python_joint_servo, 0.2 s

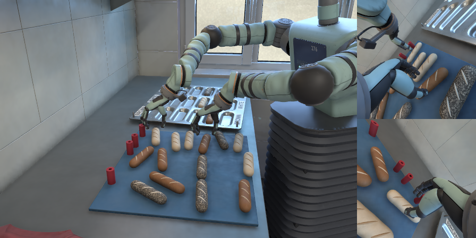R joints 99 32 -95 69 78 -69 102, 672 -60 824, 0 0 -100, 99 -15 0, 40, tips 13 13 105, 18 66 106, 3 66 105. L joints 88 49 -84 113 63 -71 92, 511 38 825, 0 0 -100, -90 43 0, 40, tips 13 -13 105, 18 -66 106, 3 -66 106. Torso joints 180. Base. Camera 807 945 1270, -20 -90 -39, -98 22 -1
right.servo_j([1.726, 0.554, -1.662, 1.213, 1.361, -1.203, 1.779])
right.gripper.move(0.040)
right.move_thumb(0.013, 0.013, 0.105)
right.move_index(0.018, 0.066, 0.106)
right.move_middle(0.003, 0.066, 0.105)
left.servo_j([1.528, 0.848, -1.472, 1.973, 1.107, -1.239, 1.610])
left.gripper.move(0.040)
left.move_thumb(0.013, -0.013, 0.105)
left.move_index(0.018, -0.066, 0.106)
left.move_middle(0.003, -0.066, 0.106)
torso.move(0.180)
base.move(0.000, 0.000, 0.000)

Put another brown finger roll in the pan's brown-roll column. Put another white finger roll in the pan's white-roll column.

right.servo_j([1.712, 0.546, -1.665, 1.202, 1.343, -1.192, 1.783])
right.gripper.move(0.041)
right.move_middle(0.003, 0.067, 0.105)
left.servo_j([1.512, 0.840, -1.475, 1.967, 1.083, -1.236, 1.616])
left.gripper.move(0.041)
left.move_index(0.018, -0.067, 0.106)
